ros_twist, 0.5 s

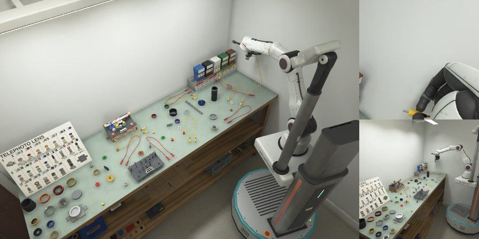R 821 -77 1083, 27 -12 -96, 51 -83 24, 0, tips 25 53 155, 26 79 157, 10 64 89, -14 61 79, -31 60 72. Base. Camera -632 822 2110, 68 -14 -72, -26 -96 -7

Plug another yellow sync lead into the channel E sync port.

twist: {linear: {x: 0.120, y: 0.009, z: -0.231}, angular: {x: -0.26, y: -0.53, z: -0.09}}
gripper: {position: 0.000}
thumb: {thumb_x: 0.000, thumb_y: 0.000, thumb_z: 0.000}
index: {index_x: 0.000, index_y: 0.000, index_z: 0.000}
middle: {middle_x: 0.000, middle_y: 0.000, middle_z: 0.000}
ring: {ring_x: 0.000, ring_y: 0.000, ring_z: 0.000}
little: {little_x: 0.000, little_y: 0.000, little_z: 0.000}
cmd_vel: {linear: {x: 0.000, y: 0.000}, angular: {z: 0.000}}
